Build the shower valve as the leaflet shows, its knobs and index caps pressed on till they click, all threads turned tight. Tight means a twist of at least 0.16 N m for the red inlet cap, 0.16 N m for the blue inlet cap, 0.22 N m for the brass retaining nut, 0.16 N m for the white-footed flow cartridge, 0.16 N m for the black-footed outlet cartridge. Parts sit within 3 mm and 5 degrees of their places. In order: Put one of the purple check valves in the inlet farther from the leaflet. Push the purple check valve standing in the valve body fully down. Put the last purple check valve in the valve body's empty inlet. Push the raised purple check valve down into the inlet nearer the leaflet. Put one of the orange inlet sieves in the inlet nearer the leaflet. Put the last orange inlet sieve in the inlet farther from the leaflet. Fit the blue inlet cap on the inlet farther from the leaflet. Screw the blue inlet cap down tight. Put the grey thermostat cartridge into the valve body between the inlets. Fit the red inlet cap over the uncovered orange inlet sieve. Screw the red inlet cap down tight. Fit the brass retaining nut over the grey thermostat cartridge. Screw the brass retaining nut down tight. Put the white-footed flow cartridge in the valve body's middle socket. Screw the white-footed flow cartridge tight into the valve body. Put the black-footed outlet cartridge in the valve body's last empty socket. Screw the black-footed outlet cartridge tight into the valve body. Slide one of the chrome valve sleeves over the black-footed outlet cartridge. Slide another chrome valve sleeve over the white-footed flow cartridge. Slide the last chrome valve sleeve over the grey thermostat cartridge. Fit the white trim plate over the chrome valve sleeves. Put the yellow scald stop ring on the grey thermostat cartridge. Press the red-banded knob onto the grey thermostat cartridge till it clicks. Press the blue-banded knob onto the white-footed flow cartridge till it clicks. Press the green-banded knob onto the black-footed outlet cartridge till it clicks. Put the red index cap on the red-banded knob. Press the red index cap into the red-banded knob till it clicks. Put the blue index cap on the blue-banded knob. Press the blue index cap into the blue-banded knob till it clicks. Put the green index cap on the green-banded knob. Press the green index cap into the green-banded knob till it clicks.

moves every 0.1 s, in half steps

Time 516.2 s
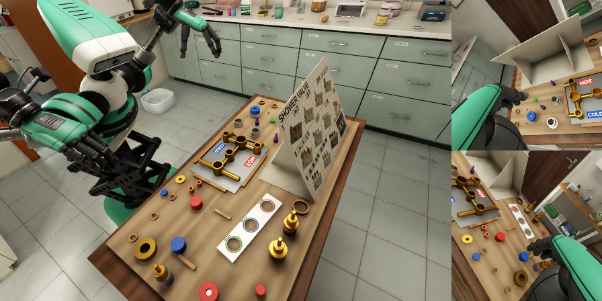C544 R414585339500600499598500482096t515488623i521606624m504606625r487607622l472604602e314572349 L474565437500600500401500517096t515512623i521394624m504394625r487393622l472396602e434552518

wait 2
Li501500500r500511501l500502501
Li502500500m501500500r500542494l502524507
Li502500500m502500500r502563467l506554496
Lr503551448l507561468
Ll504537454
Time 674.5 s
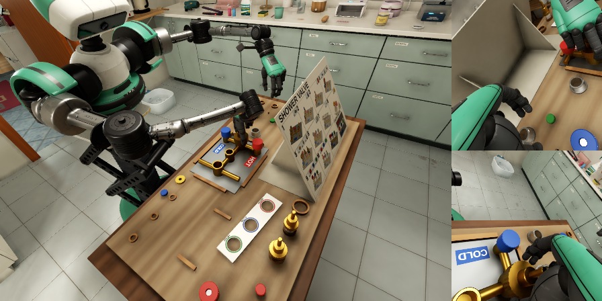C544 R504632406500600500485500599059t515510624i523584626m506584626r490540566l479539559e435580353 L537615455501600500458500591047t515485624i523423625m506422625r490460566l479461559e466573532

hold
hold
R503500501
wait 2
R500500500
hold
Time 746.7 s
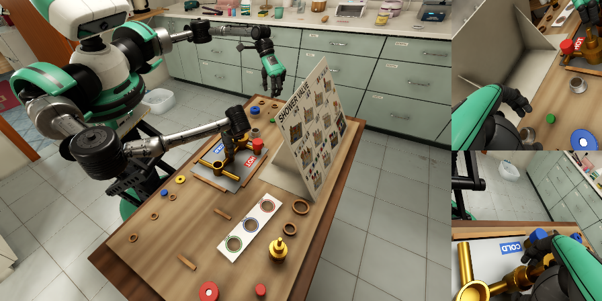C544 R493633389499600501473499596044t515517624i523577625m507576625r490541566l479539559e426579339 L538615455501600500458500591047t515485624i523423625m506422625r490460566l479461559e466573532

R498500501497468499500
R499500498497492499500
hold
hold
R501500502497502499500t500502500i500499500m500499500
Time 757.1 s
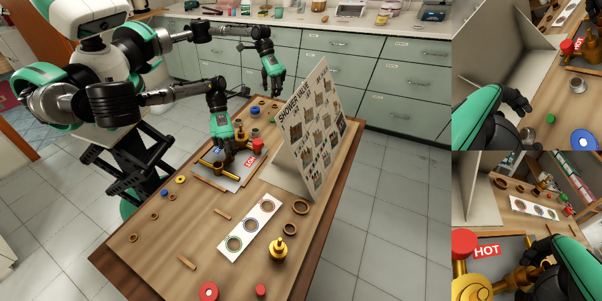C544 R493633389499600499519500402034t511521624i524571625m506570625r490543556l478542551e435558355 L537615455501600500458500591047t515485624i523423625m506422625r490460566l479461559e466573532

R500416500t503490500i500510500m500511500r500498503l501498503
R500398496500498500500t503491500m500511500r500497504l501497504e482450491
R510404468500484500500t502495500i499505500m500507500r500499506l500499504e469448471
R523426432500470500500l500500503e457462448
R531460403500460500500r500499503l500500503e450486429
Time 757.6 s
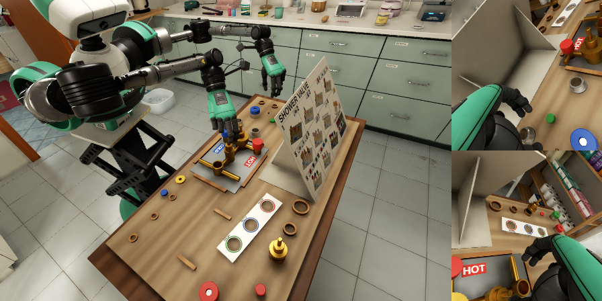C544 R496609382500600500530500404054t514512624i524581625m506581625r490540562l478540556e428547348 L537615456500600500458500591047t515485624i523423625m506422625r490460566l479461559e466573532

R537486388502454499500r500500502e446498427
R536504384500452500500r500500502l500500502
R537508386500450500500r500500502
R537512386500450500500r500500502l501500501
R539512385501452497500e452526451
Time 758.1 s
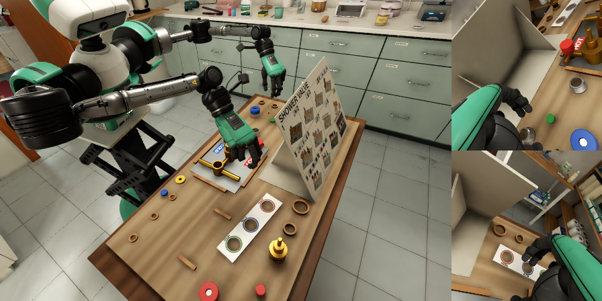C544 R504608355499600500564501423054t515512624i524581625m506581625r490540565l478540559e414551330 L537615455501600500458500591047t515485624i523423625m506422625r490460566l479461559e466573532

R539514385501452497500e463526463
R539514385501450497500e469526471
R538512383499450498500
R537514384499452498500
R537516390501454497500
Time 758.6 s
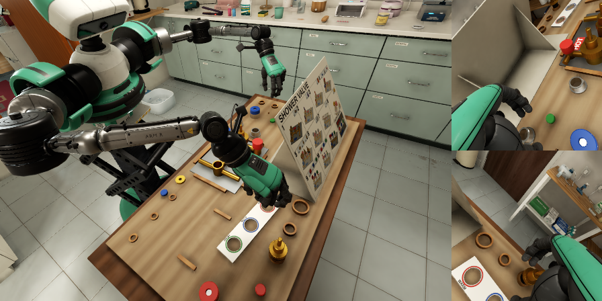C544 R514612324499600500591501459054t515512624i524581625m506581625r490540566l479540559e408558324 L537615455501600500458500591047t515485624i523423625m506422625r490460566l479461559e466573532

R537518397501456497500 L500500500
R528520420499466498500
R520524447499476498500
R511518474
R504508491500496500500
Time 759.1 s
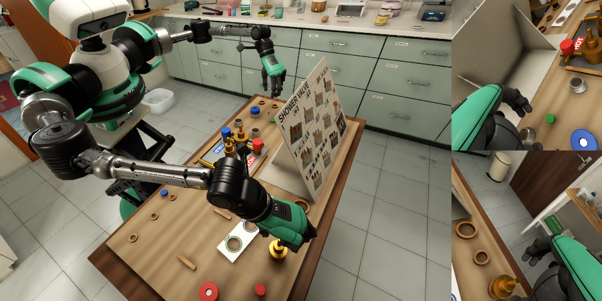C544 R521617302499600499599501489054t515512624i524581625m506581625r490540566l479540559e418568330 L538615455501600500458500591047t515485624i523423625m506422625r490460566l479461559e466573532

R500500500
hold
hold
R498502501
R495508503
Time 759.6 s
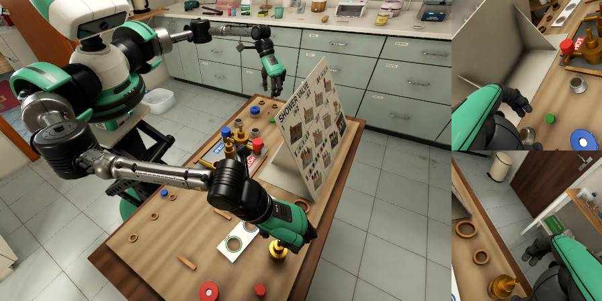C544 R521618302499600499599501490054t515512624i524581625m506581625r490540566l479540559e418568330 L537615455501600500458500591047t515485624i523423625m506422625r490460566l479461559e466573532

R495532503
R497554499501500497500
R499568498
R500566500500500500500
R501554502
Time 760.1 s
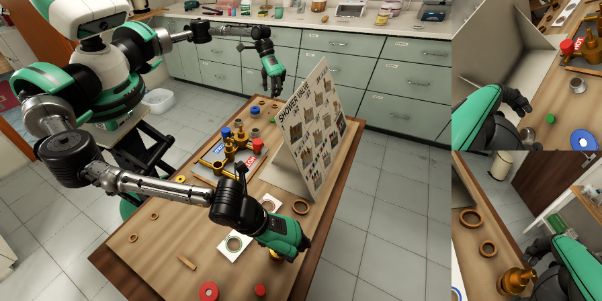C544 R520630302500600499599500490054t515512624i524581625m506581625r490540566l479540559e417574329 L537615455501600500458500591047t515485624i523423625m506422625r490460566l479461559e466573532

R500538500e505512506
R500520500
R500506500
hold
hold
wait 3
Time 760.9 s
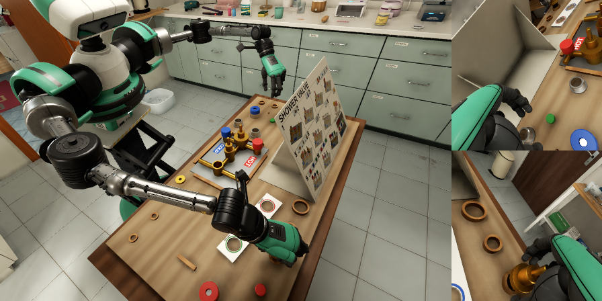C544 R520637302500600499599500490054t515512624i524581625m506581625r490540566l479540559e418576330 L537615455501600500458500591047t515485624i523423625m506422625r490460566l479461559e466573532

R498498501
hold
hold
hold
Rt500505500i500495500m500495500
hold
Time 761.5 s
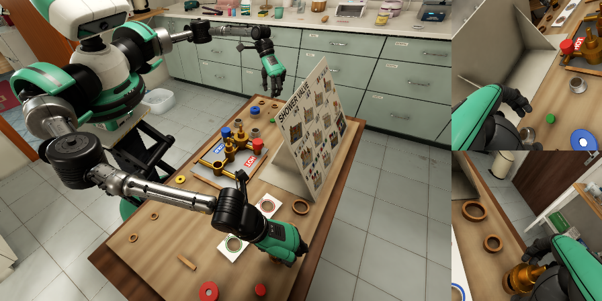C544 R520637302500600499599500490049t515514624i524578625m506579625r490540566l479540559e418576330 L537615455501600500458500591047t515485624i523423625m506422625r490460566l479461559e466573532

Rt500505500i500495500m500495500
Rt500504500i500495500m500495500
Rt500504500i500495500m500495500
Rt500504500i500495500m500495500
Rt501500500i500499500m501500500
Rt501509499i500497499m500497499r500500499
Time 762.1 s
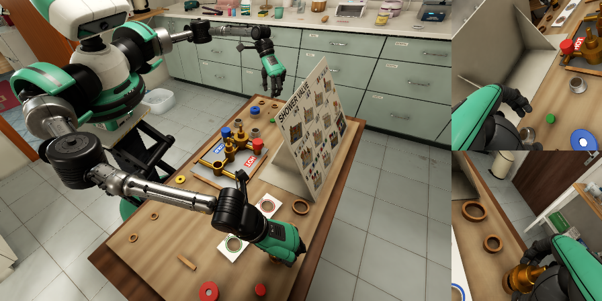C544 R520637302500600499599500490039t515518624i524573625m506573625r490540566l479540559e418576330 L537615455501600500458500591047t515485624i523423625m506422625r490460566l479461559e466573532

Rt502519496i499492498m500493497r500500497l500500497
Rt502526493i499488497m499489496
R500488500500498500500r500500497
R498466501500494500500t501525493i498486497m500487496r500500497l501501498
R491450514499482498500l501501498
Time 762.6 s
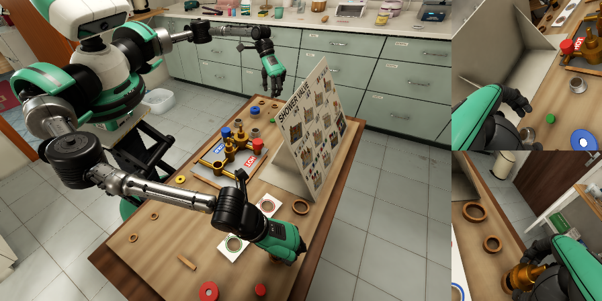C544 R520634302499600499600501492036t515521624i524572625m506572625r490540562l479540556e418575330 L538615455500600500458500591047t515485624i523423625m506422625r490460566l479461559e466573532

R477452539500460500500r500500497l501501498
R465464559500442500500r500500497l500500498
R462476570500432500500
R459486573500428500500t502525493r500501497l500500498e483502489
R457490574501428502500e493502495
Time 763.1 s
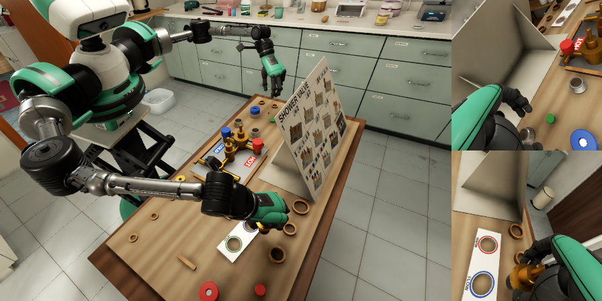C544 R512626317500600498591501541036t515521624i524572625m506572625r490540558l479541553e411574324 L537615455500600500458500591047t515485624i523423625m506422625r490460566l479461559e466573532

R457490574503428501500e500504500
R458492576503426501500r500501499l500501499e507506505
R458490576501426502500e514502509
R458490576501426502500e518502513
R458490576501426502500r499501499e519500515
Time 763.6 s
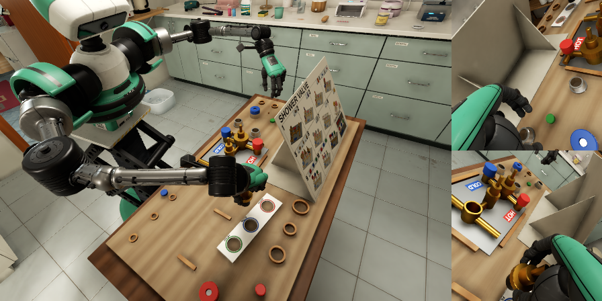C544 R503624335500600499552501586036t515521624i524572625m506572625r490541557l478542551e412574325 L537615455500600500458500591047t515485624i523423625m506422625r490460566l479461559e466573532

R458492576501428502500e523500518
R458492576501428502500e524500519
R458490576500426500500e525498521
R458490576501426502500e526498525
R458490576501428502500e529498525
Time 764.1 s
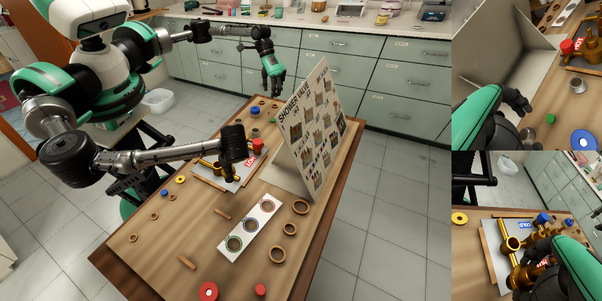C544 R491622357501600499481501598036t515521624i524572625m506572625r490542556l478542551e418574330 L537615455501600500458500591047t515485624i523423625m506422625r490460566l479461559e466573532

R461494572499430503500e527498526
R463498567499436503500e527498526
R469502557501446502500e521500523
R478508541500460500500
R485510524500476500500
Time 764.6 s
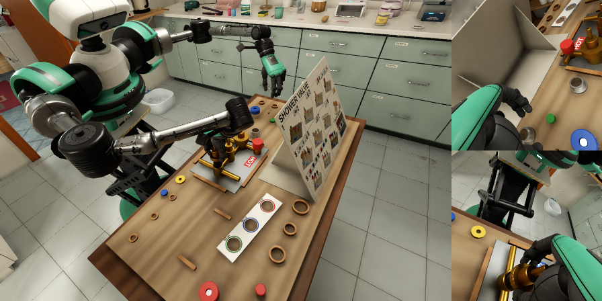C544 R483622373501600499434501575036t515521624i524572625m506572625r490542556l478542551e424574335 L538615455501600500458500591047t515485624i523423625m506422625r490460566l479461559e466573532

R492506511501490502500
hold
hold
hold
R502500504
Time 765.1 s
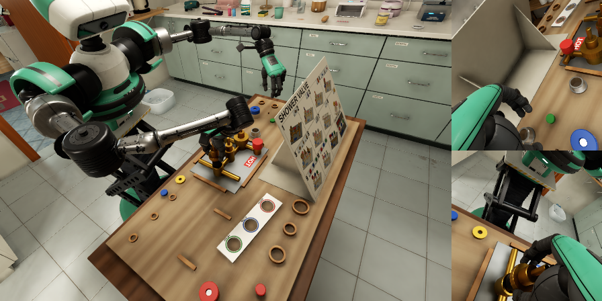C544 R482623374500600499430500572036t515521624i524572625m506572625r490542556l478542551e424575336 L537615455501600500458500591047t515485624i523423625m506422625r490460566l479461559e466573532

R505504504502500499500
R503510505
R501514502
R498522501
R499530498
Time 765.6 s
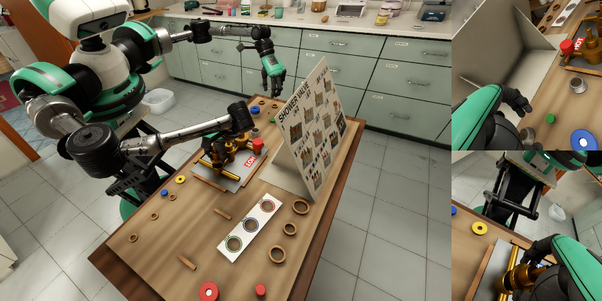C544 R483628375500600500430500572036t515521624i524572625m506572625r490542556l478542551e425576337 L537615455501600500458500591047t515485624i523423625m506422625r490460566l479461559e466573532

R500532500
R500526500
R498514501
hold
hold
hold
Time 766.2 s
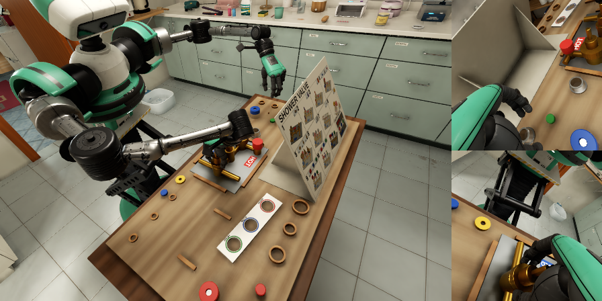C544 R483632375500600500430500572036t515521624i524572625m506572625r490542556l478542551e425579337 L537615455501600500458500591047t515485624i523423625m506422625r490460566l479461559e466573532

R500500500500542500500e474500471
R500502500500582500500i499487497m500489497r500501500
R500502500502600499500e427504434
R500502500502602499500
R498502501502602499500
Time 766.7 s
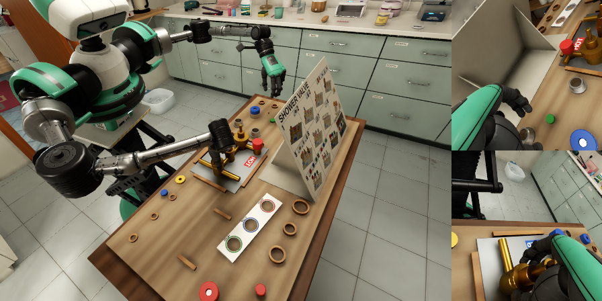C544 R483633375501600500489501599036t515521624i525572625m507572625r490543556l478542551e411579325 L537615455501600500458500591047t515485624i523423625m506422625r490460566l479461559e466573532

R500502500502602499500e420488451
R501502502502600499500
R501502502502598499500
R501502502502592499500
R501502502502588499500
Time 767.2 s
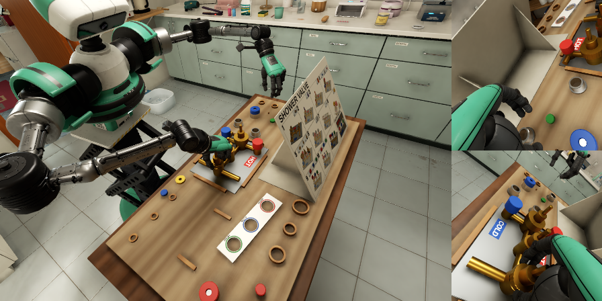C544 R483632375501600500571500571036t514521624i525571625m507572625r490543556l478542551e395575316 L537615455501600500458500591047t515485624i523423625m506422625r490460566l479461559e466573532

R501502502501586497500t504526493
R501502502499586498500
R501500502500590500500
R501502502500596500500
R501502502499600498500
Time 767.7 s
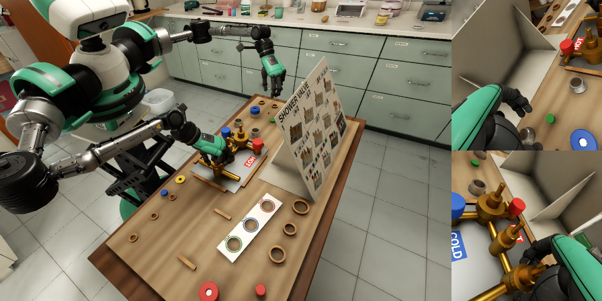C544 R482632375501600500600499506036t514521624i525571625m507572625r490543556l478542551e397575317 L537615455501600500458500591047t515485624i523423625m506422625r490460566l479461559e466573532

R503500501499602498500t506526493m499488496
R503500501500602500500e581512548
R503500501498602501500
R503500501498602501500e582512563
R501500502498602501500e577490566
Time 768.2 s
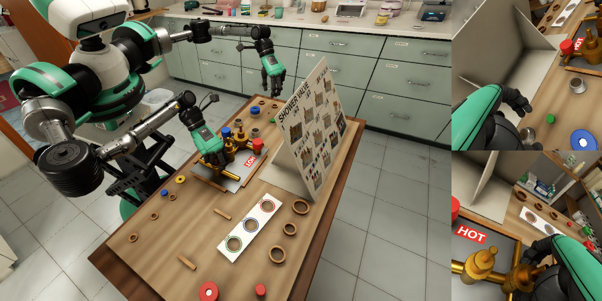C544 R483632375501600500565499424036t515521624i524571625m506572625r490543556l478542551e416579329 L537615455501600500458500591047t515485624i523423625m506422625r490460566l479461559e466573532

R501500502498602501500e570460565
R501500502498602501500e565442568
R500500500498590501500e548446558
R502500499498554501500
hold
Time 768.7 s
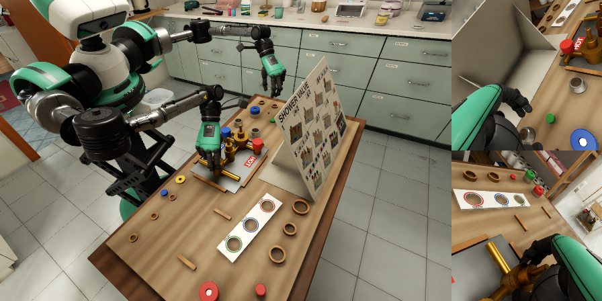C544 R483632375501600499485499401036t515521624i524572625m506572625r490543556l478542551e429569342 L537615455501600500458500591047t515485624i523423625m506422625r490460566l479461559e466573532

hold
hold
R501498502500500500500t503517496i498492498m500492498e501488502
R501496502502492499500t501504500i500498500m500498500e499482498
R500496500502458499500t500499500i500501500m500501500e486478482
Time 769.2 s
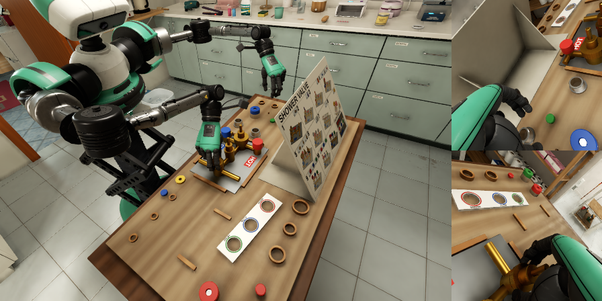C544 R483632375501600499484499401037t516520624i524573625m506572625r490543556l478542551e429567342 L537615455501600500458500591047t515485624i523423625m506422625r490460566l479461559e466573532

R500498500501422502500t499498500m500501500
R500498500498404501500t500498500i500502500m500502500e458472454
R500498500500400500500t500498500i500502500m500502500
R500498500500398500500t500495500i500505500m500505500r500499502l500499501e435480441
R498498501500398500500r500498504l500500503
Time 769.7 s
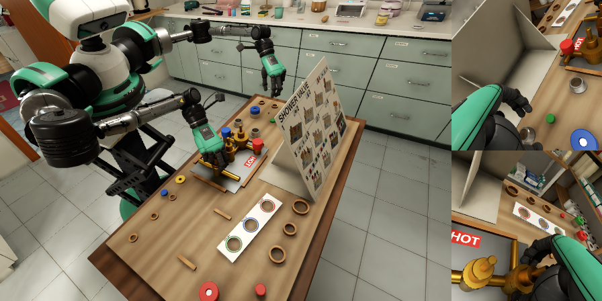C544 R483632375500600500554500416043t516517624i524575625m505575625r490543556l478542551e417561330 L537615455500600500458500591047t515485624i523423625m506422625r490460566l479461559e466573532

R498500501500400500500t499497500m501503500r500499503l500499504e423494443
R497500499500400500500i499501500r500499506
R499498498500398500500l501497504e427502459
R499500498500400500500t500501500r500499505l501498503
R501500497502410499500r500500502l501499503e457494482
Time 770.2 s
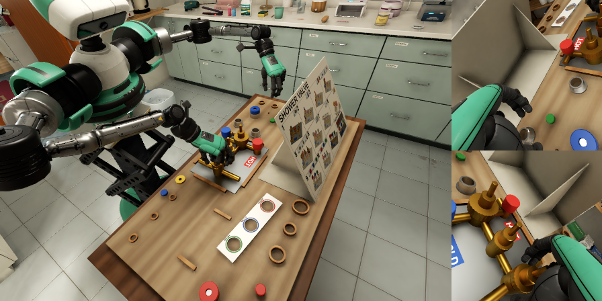C544 R482632375500600499600501503050t515514624i523579625m506579626r490540564l479539557e399561318 L537615455501600500458500591047t515485624i523423625m506422625r490460566l479461559e466573532

R501500497502420499500r500500502
R501498497502426499500
R502498499500428500500l500500501
R504498498500428500500e505532497
R502500499500422500500e516554501
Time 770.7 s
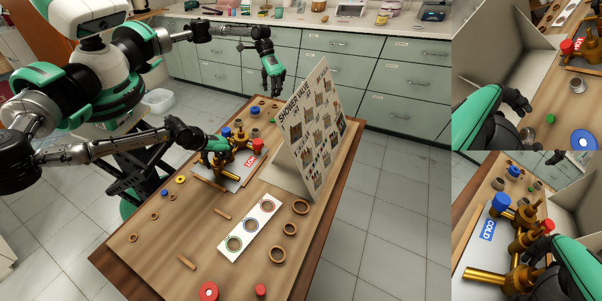C544 R483632375500600499575500566050t515514624i523579625m506579626r490540566l479539559e396563317 L537615455501600500458500591047t515485624i523423625m506422625r490460566l479461559e466573532

R501500497500414500500
R500498500500406500500
R499498503500400500500
R499500503500398500500e575518544
R500500500500398500500
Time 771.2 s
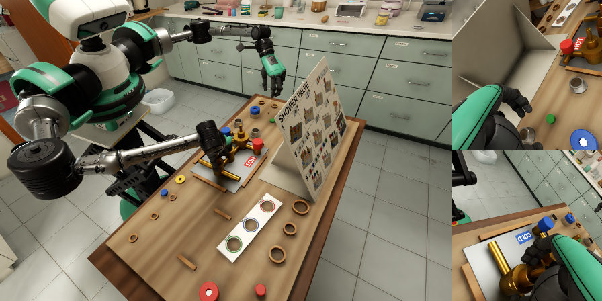C544 R483632375501600499499501600050t515514624i523579625m506579626r490540566l478539560e409573323 L537615455501600500458500591047t515485624i523423625m506422625r490460566l479461559e466573532

R500500500498398501500
R500502500496398502500e575494569
R500500500498416501500
R502498499497456499500
R499500498
